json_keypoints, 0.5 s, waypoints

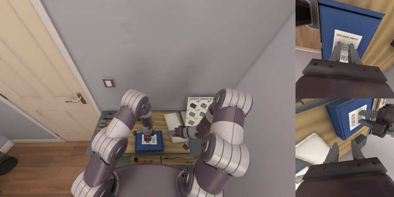R 359 -170 171, 31 58 -75, -3 80 60, 40. L 354 3 99, 0 0 -100, 100 5 0, 26. Base. Camera 24 -2 858, 72 0 -70, 0 -100 0
{"right": {"points": [322.1, -240.0, 261.5, 360.4, -194.3, 153.1, 358.3, -146.3, 189.3]}, "left": {"points": [354.3, 2.0, 218.7, 377.2, 3.7, 98.7, 330.9, 1.3, 98.8]}, "base": [0.0, 0.0, 0.000]}

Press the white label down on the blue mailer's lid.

{"right": {"points": [324.4, -242.8, 263.9, 362.4, -198.7, 154.8, 360.3, -150.1, 190.3]}, "left": {"points": [354.7, -8.6, 228.0, 377.7, -7.1, 107.9, 331.0, -9.5, 108.0]}, "base": [0.0, 0.2, 0.000]}
